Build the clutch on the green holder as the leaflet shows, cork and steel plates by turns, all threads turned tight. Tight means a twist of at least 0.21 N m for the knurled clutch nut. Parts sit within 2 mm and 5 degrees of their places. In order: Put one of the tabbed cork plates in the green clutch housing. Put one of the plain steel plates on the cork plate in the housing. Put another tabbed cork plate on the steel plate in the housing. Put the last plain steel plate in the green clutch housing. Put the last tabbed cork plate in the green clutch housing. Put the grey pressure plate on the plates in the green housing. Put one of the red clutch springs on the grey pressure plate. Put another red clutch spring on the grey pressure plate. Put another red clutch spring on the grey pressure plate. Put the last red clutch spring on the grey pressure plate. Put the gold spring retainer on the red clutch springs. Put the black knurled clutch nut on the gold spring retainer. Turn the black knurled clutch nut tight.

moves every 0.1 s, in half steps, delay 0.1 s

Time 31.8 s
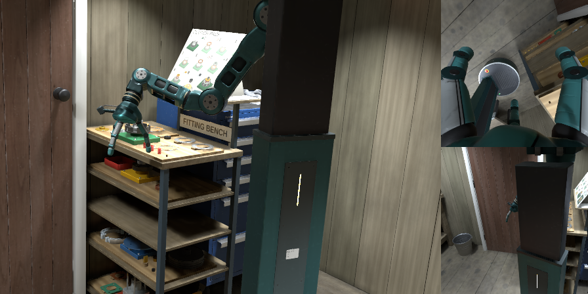C514 R425616713491600503538500593148t500416653i573542653m427542653e500571715

hold
B500500502
B500500506
B500500512
B500500518
B500500524
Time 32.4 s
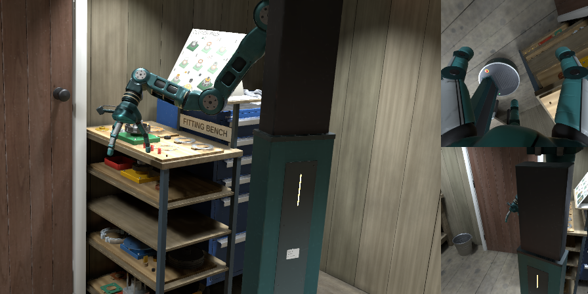C514 R424616712491600503536500593148t500416653i573542653m427542653e500571715

B500500530
R499500498 B500500536
B500500541
B500500546
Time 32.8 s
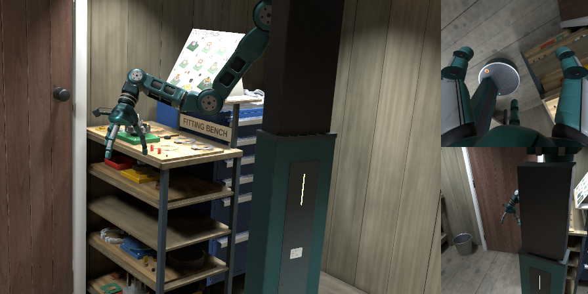C514 R423616701491600502528500596148t500416653i573542653m427542653e498571710

R502500499 B500500552
B500500557
B500500562
B500500565
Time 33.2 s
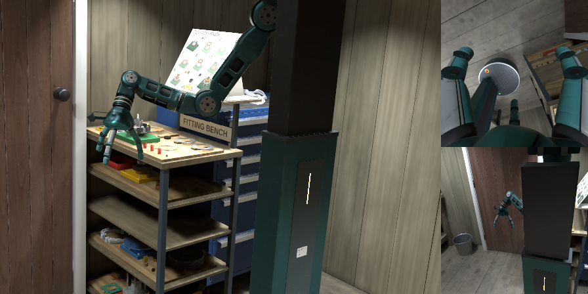C514 R423616682491600501514500599148t500416653i573542653m427542653e495571702

R499500498 B500500569
B500500573
B500500577
B500500580
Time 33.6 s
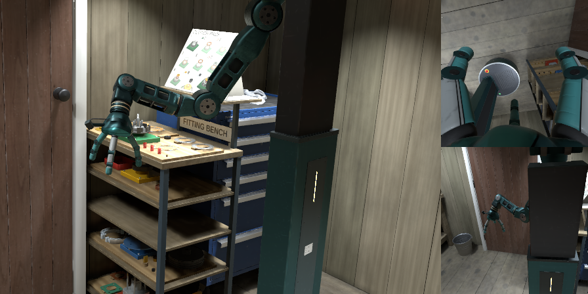C514 R426616657491600499495500600148t500416653i573542653m427542653e494571691

B500500582
B500500585
B500500587
B500500589
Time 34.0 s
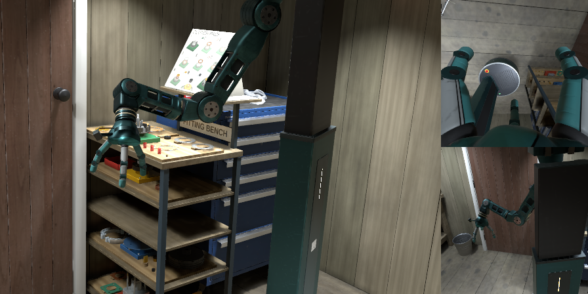C514 R435616632491600497474500597148t500416653i573542653m427542653e495571677

B500500589
B500500590
B500500591
B500500591
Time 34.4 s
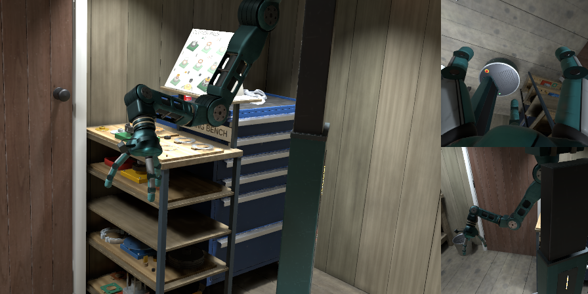C514 R456616601492600495448500585148t500416653i573542653m427542653e499571663

B500500590
B500500589
B500500587
B500500586
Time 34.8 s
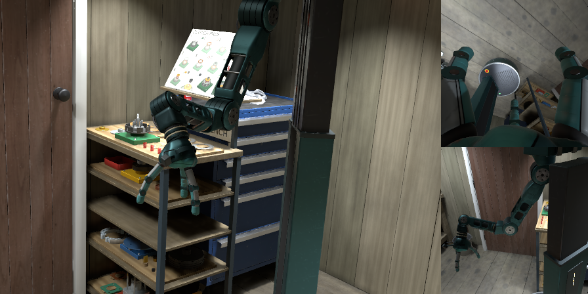C514 R482616580494600493428500569148t500416653i573542653m427542653e508571651

B500500584
B500500582
B500500579
B500500575
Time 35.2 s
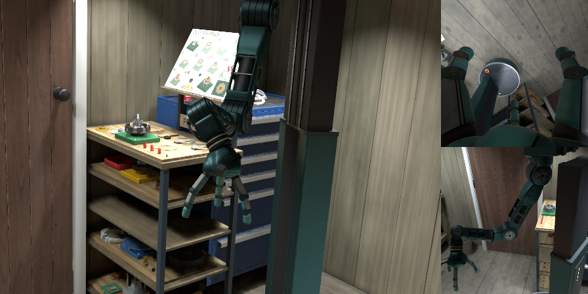C514 R510616567496600492413500550148t500416653i573542653m427542653e518571642

B500500571
B500500567
B500500563
B500500558
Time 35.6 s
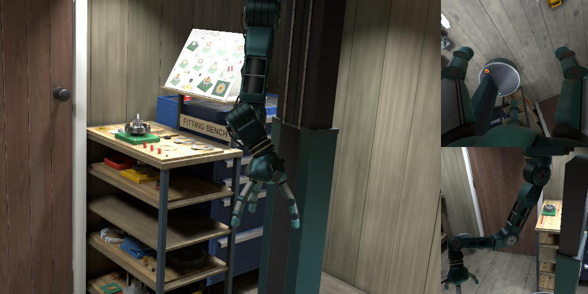C514 R537616561498600491405500531148t500416653i573542653m427542653e529571636

B500500554
B500500549
R498500501 B500500543
B500500537
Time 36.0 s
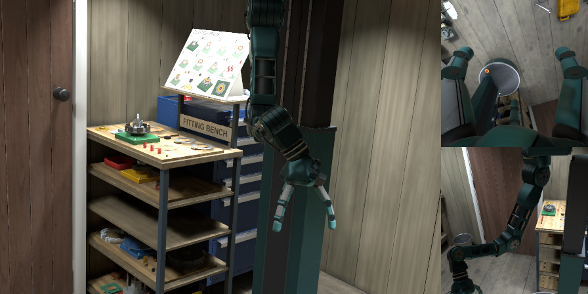C514 R557616560499600491401500515148t500416653i573542653m427542653e537571633

B500500532
B500500527
B500500521
R498498501 B500500514
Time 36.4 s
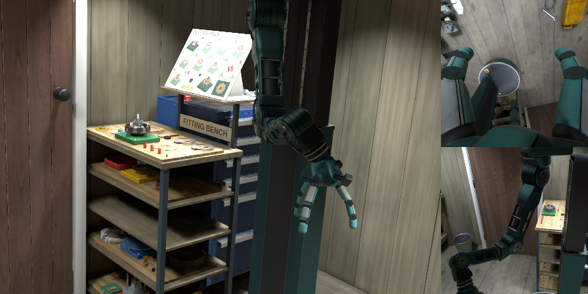C514 R569616561500600491400500506148t500416653i573542653m427542653e543571632

B500500508
hold
hold
hold
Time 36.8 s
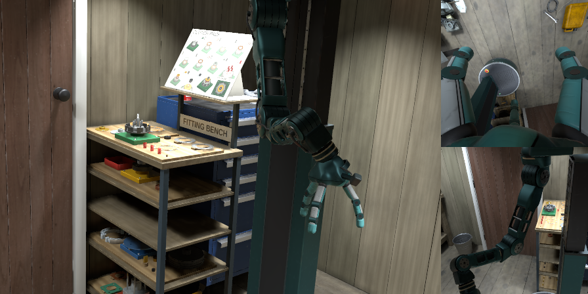C514 R573616562500600491400500503148t500416653i573542653m427542653e544571632

R487498500487494504500t500504500i496498500m504498500
R470494499470486512500t500510500i492495500m508495500
R442482497451476524500t500512500i490494500m510494500
R418466493436470535500t500510500i491495500m509495500
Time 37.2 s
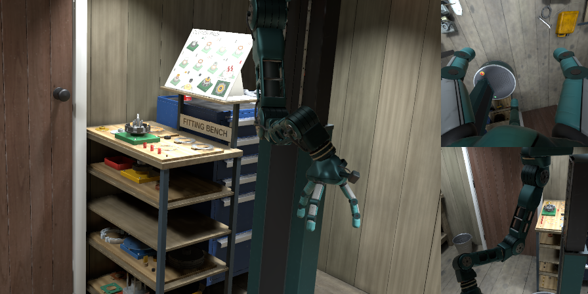C514 R570615562497598481400497498141t500421653i568539653m432539653e544573636

R397446493429466548500t500506500i492495500m508495500
R385432495432466557500t500505500i497498500m503498500
R382422500441466565500t500504500i497498500m503498500
R384418504449470571500t500501501i492496501m508496501
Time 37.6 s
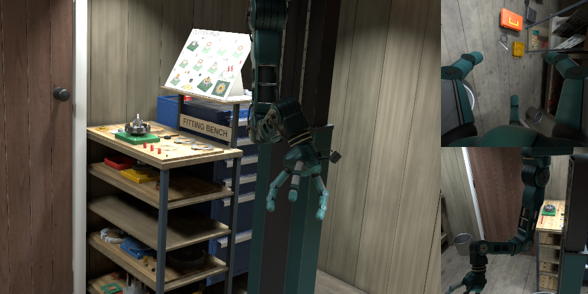C514 R550604559479575437409462485118t500432653i558534653m442534653e539580653

R387414513458472579500t500497500i499500500m501500500
R387414521466474584500t500500499i501500500m500500499
R388418531479474591500t500509500i490494500m510494500
R389424540491476595500t500502499i501501499m499501499
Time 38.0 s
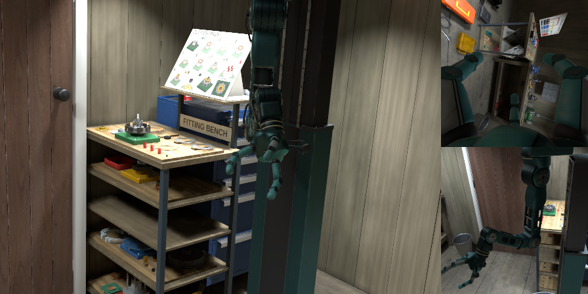C514 R526586561467535413446417487114t500432653i556532653m445532653e537583667

R392438549504480597500
R396452556516484598500
R399468564532488595500t500499500
R399482572544492591500
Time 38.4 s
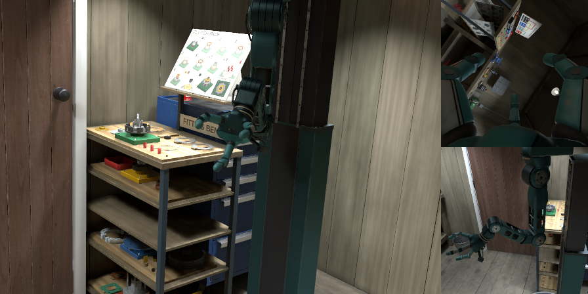C514 R504572571467513407512402482112t500434652i556532652m444532652e537583676

R400498580556496583500
R401508590564500576500
R404514600571504565500
R406520608577508557500
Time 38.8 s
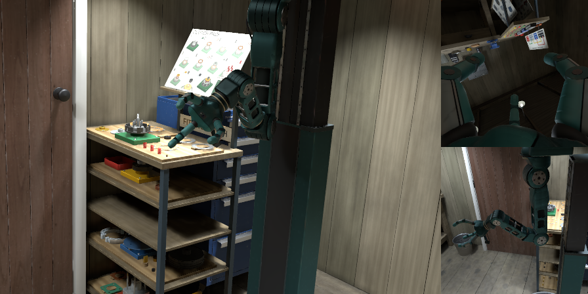C514 R483570587461526412564439454114t500434652i557533652m444533652e539583679

R414520613578512547500
R423520619577514536500
R436516615571514526500
R449514604564514517500
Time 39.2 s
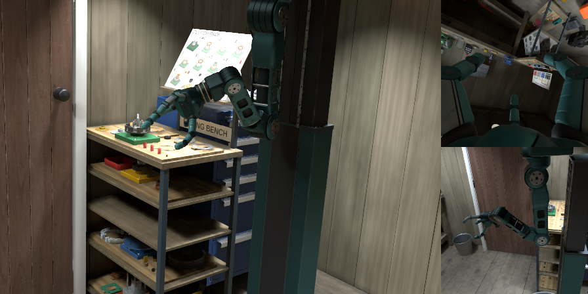C514 R465575612444552436573495432114t500434652i557533652m444533652e541583681

R464508579547514510500
R479506553532510507500
R489502525516506503500
R496502508
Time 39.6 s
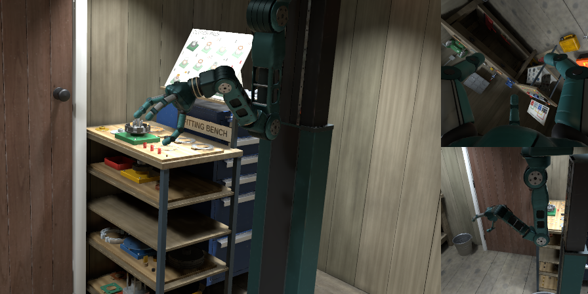C514 R457577630434565462567526430114t500434652i557533652m444533652e542583680

hold
hold
E498500
E481501
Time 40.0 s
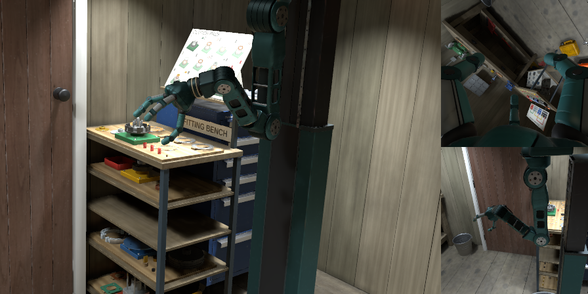C514 R457577631434566464566528430114t500434652i557533652m444533652e542583680

E453502
E423503
E407503
E413503
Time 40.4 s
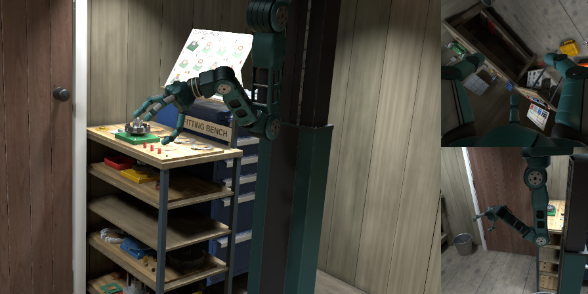C514 R457577631434566464566528430114t500434652i557533652m444533652e542583680

E439502
hold
hold
hold
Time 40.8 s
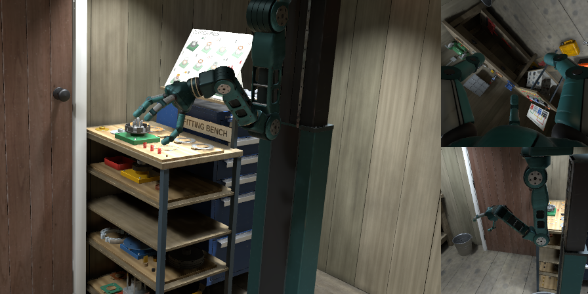C514 R457577631434566464566528430114t500434652i557533652m444533652e542583680

hold
hold
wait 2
B503500498
B508500494
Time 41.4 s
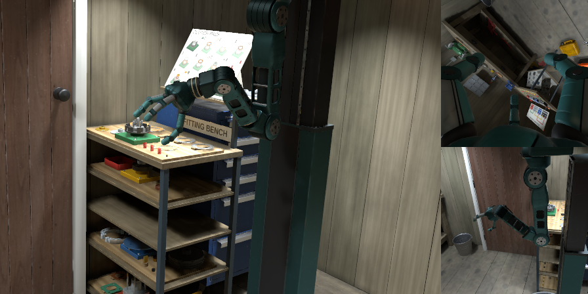C514 R457577631434566464566528430114t500434652i557533652m444533652e542583680

B515500488
B522500483
B529499477
R496502499 B535499472
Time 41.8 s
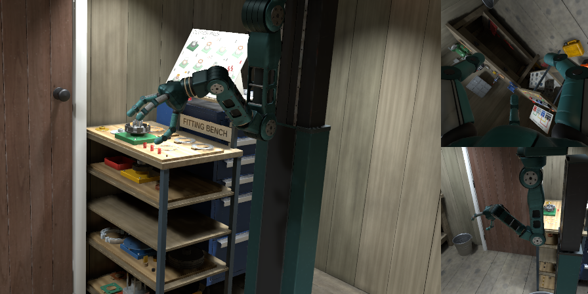C514 R450577630432565466563528428114t500434652i557533652m444533652e538583676

B540499468
B546499465
B551498459
B556498455
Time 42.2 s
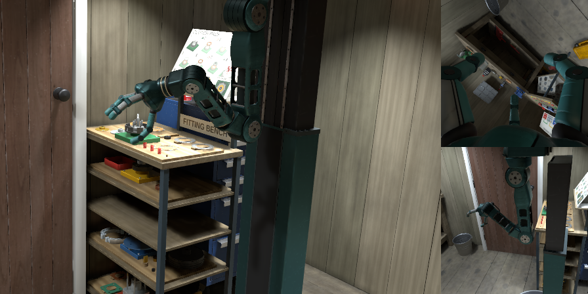C514 R432577628429565473556528422114t500434652i557533652m444533652e525583667

R496502499 B561497452
B565497449
B568496446
B571496445
